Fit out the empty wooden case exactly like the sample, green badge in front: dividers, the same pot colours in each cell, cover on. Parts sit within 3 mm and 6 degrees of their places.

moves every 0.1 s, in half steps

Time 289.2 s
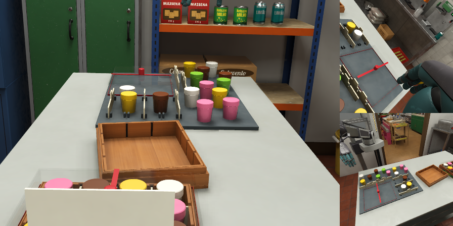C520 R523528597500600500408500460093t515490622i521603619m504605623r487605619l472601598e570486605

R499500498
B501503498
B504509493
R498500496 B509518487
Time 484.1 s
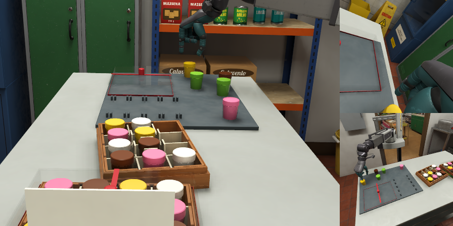C520 R514565587500600499419500559030t515514622i515582623m507536587r492531578l482532570e560517560

R503524557
R501524532
R499512512
hold
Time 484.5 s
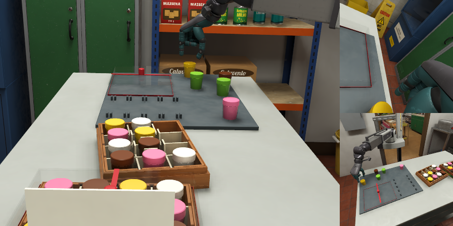C520 R514568593500600500419500559030t515514622i515582623m507536587r492531578l482532570e560520567

R500500500
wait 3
R499502498
R498502496
hold
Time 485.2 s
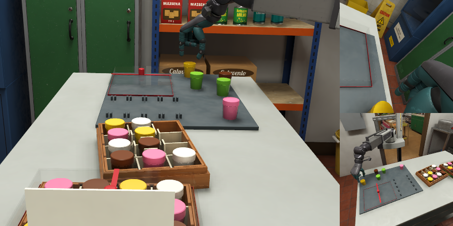C520 R514569593500600500419500559030t515514622i515582623m507536587r492531578l482532570e560520567

hold
R500510500
R500520500t500501500i500502500
R498528501t500504500i500498500
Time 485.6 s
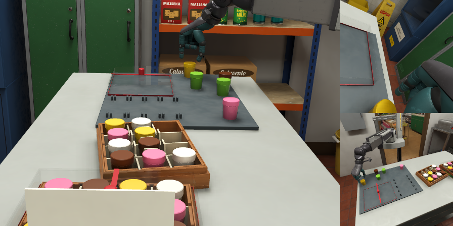C520 R514571593500600500419500559030t515514622i515582623m507536587r492531578l482532570e560522567

R498530501t500508500i500494500
R500522500t500510500i500491500
R500514500i500491500
Ri500492500
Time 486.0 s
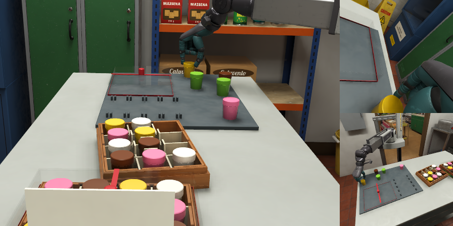C520 R514576593500600500419500559018t515523622i515574623m507536587r492531578l482532570e560526567

Rt500495500
Rt501504498i502486498m500499497r500500497l501500498
Rt502514495i503481496m500498496r500499496l502499496
R499498498t502520494i502482496m500498496r500499496
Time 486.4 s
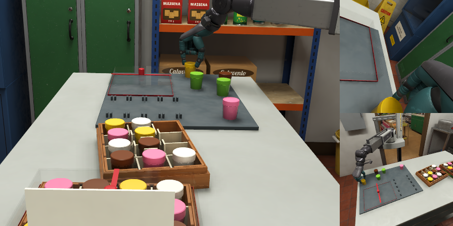C520 R514576593500600500419500559017t515519621i516568623m507535584r492531575l482531567e560526567

R499476498t502524494i502480496m500498496r500499496l502499496
R498448501t502523494m500498496r500499496l502499496
R497426499t501521494i503478495m500499496r500499496l501499496
R499420492t501519495m500499496r500499496l501499496
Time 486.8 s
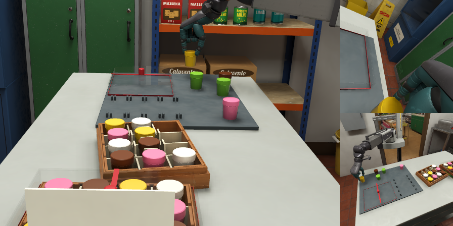C520 R514564593500600500419500559015t515521622i515569623m507533579r492529571l484530562e560518567

R496432462i503479495m500499496r500499496
R493452429t501520494m500499496r500499496l500500498
R492474397m500499496r500499496l500501498
R491490380m500499496r500500496
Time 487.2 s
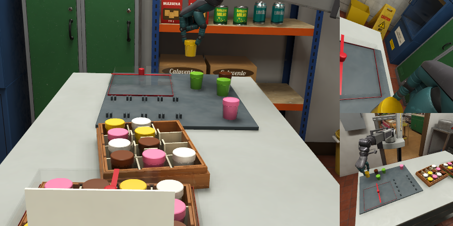C520 R513555576500600500419500559015t515520622i515569623m507532574r492528567l483530559e560509554

R489498371499498498500
R488500370t502521494m500500497r500500497l500501499
R489500371
R491500371
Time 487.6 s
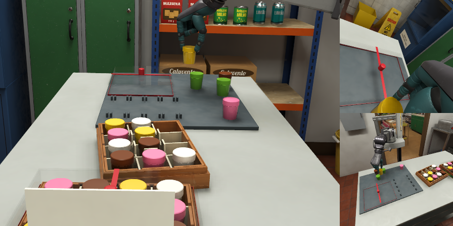C520 R511555547500600501419500558015t515520622i515569623m507532571r492528565l483531557e560509530

R489500371500498500500m500501499r499501498
R489500371
R488500370498498501500
R489500371497498499500
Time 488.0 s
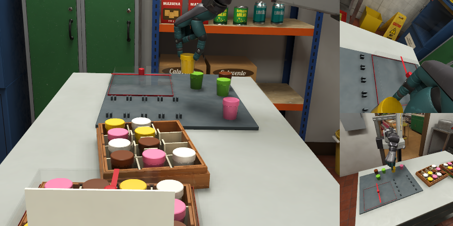C520 R509555519500600501418499558015t515520622i515569623m507533570r492529564l483531557e559509506

R489500371
R490500373
R490500373498498501500
R489500371
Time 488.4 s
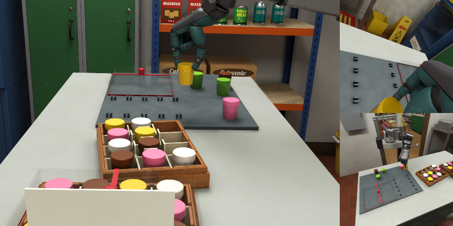C520 R507555491500600501418499557015t515520622i515569623m507533570r492529564l483531557e557509483

R489500371
R489500371499498498500
R489500371
R490500373498498501500
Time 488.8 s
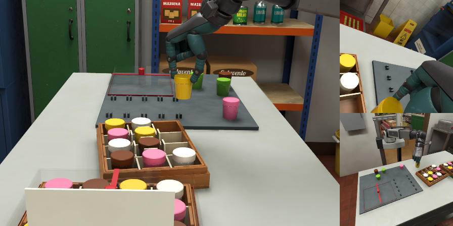C520 R505555462500600501417499556015t515520622i515569623m507533570r492529564l483531557e555509459

R491502375498498501500
R490504378
R491514390
R494524411
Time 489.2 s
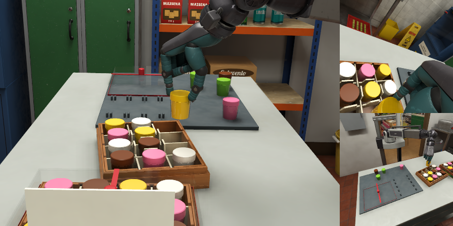C520 R504557437500600501417499556015t515520622i515569623m507533570r492529564l483531557e552510436

R496528445498498501500
R498528475
R499520494
hold
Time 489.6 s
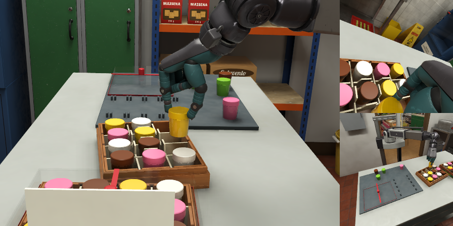C520 R504562431500600501417499555015t515520622i515569623m507533570r492529564l483531557e551515430

hold
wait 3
R497498503
hold
hold
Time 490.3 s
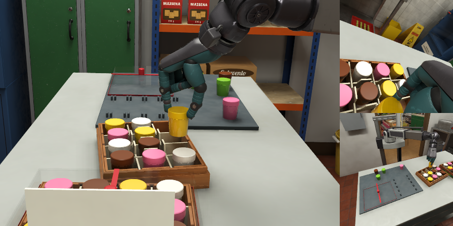C520 R503562431500600500417499555015t515520622i515569623m507533570r492529564l483531557e551515430

hold
R500512504
R500526504
R499542503
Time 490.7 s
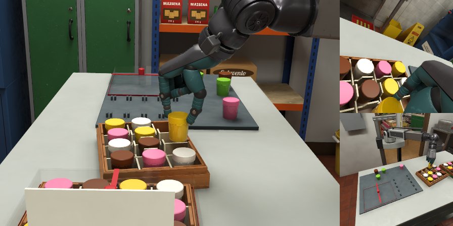C520 R503566431499600500417499555015t515520622i515569623m507533570r492529564l483531557e551517430

R498550501
R499548503
R501542502t500516496i502484497r500500499
R501528502t500505499i501495499
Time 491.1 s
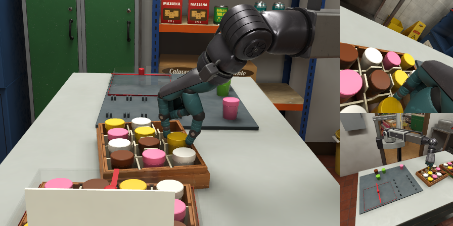C520 R503576431500600500417499555016t515520622i515569623m507533570r492529564l483531557e551526430

R498512501t500499500i500501500r499500500
R499504503r499500500
Rt500499500r500500499
Ri500501500r500500499
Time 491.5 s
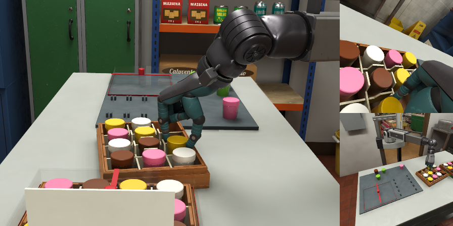C520 R503577431499600500417499555019t515518622i515571623m507533570r492529565l483531557e551527430

Rt500497500i500502500
Rt500494500i500509500m500500504r500500503l500500504
Rt500496500i500508500m500501505r500499505
Rt500499500i500505500m499502511r500502509l500500509
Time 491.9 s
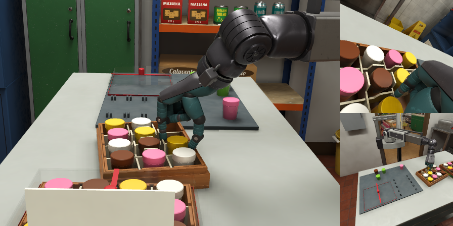C520 R503577431500600500417499555027t515514622i515579623m507533574r492528569l482531560e551527430

R498490501t500502500m500501506r500502507
R499466503m500501504r500501504l500501507
R503446512t500499500i500502500m500501503r500501503l500501506
R511442539r499501503l500501503
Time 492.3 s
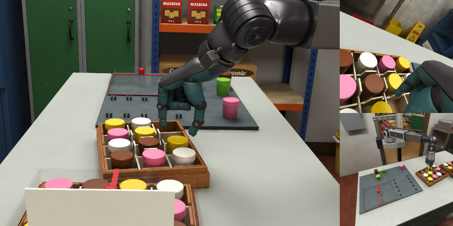C520 R504569433499600500417499555028t515515622i515581623m507535581r492531576l482532569e552522431

R518452571m500501503l500501502
R527470602m500501503l500501502
R534486621499502498500m500501503
R535496629m500501503
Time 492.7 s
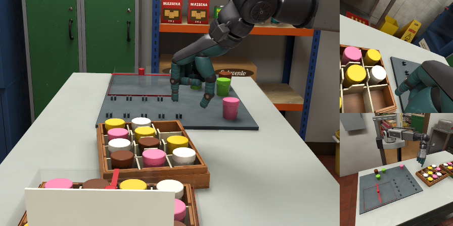C520 R510563455500600500417500556030t515514622i515582623m507536585r491531578l482532570e558516448

R535498629
R536500626502502499500
R536500631
R536500631
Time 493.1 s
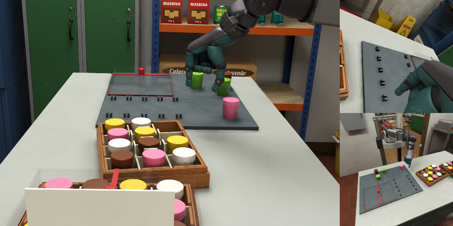C520 R518563483500600500417500556030t515514622i515582623m507536586r491531578l481532570e567516472

R535500629500502500500
R535500629
R535500629502502499500
R536500626502502499500
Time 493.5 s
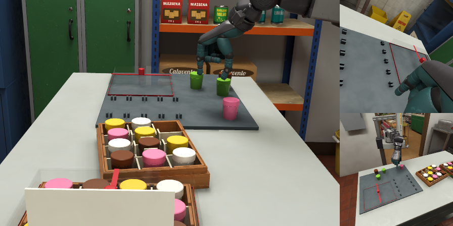C520 R526563511500600499418500557030t515514622i515582623m507536586r491531578l481532570e574516494

R535500629502504499500
R534500627
R534502627
R536504626
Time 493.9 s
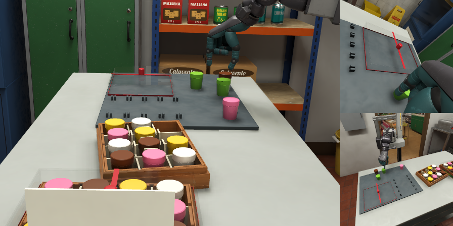C520 R534563538500600499419501558030t515514622i515582623m507536586r491531578l481532570e581516516

R534506621
R530512607502502499500
R523518586
R513524555
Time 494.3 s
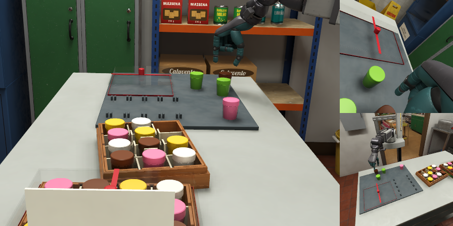C520 R540566559500600500419501559030t515514622i515582623m507536586r491531578l481532570e586518535

R506524528
R503514512
hold
hold
hold
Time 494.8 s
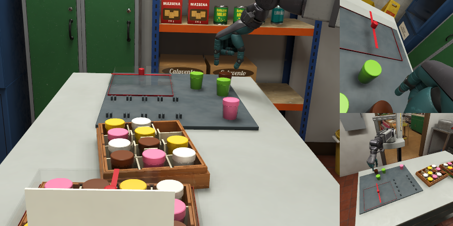C520 R540568562501600500419500559030t515514622i515582623m507536586r491531578l481532570e587521538

hold
hold
R497502499
R497502497
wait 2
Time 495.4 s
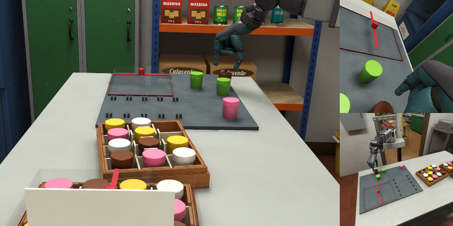C520 R540569561501600500419500559030t515514622i515582623m507536586r491531578l481532570e587521537

R500508500
R500518500499500503500t500501500
R500526500t500504500i500497500
R499528503t500508500i500493500
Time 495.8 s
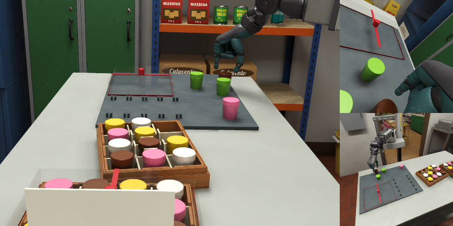C520 R540572561499600500419500559028t515515622i515581623m507536586r491531578l481532570e588524537

R499524503t500510500i500491500
R498516501i500491500
Ri500493500
Rt501496499i501493499l501500500
